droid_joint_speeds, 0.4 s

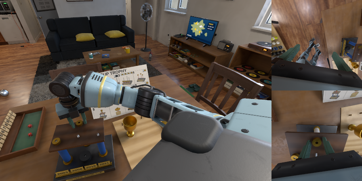R joints 82 21 -59 73 61 -102 60, 574 -163 946, 0 0 -100, -30 -95 0, 39. L joints 139 62 -87 130 -57 104 -68, 297 261 1200, 0 1 -100, 64 -77 -1, 110. Torso joints 479. Base. Head -46 37. Camera 122 -63 1415, 56 -57 -60, -72 -70 0

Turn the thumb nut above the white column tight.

[0.09, 0.05, -0.18, 0.01, 0.15, 0.10, -2.00, 0.64, 0.00, 0.00, 0.00, 0.00, 0.00, 0.00, 0.00, 0.00, 0.000, 0.000, 0.000, 0.000, 0.00, 0.00]
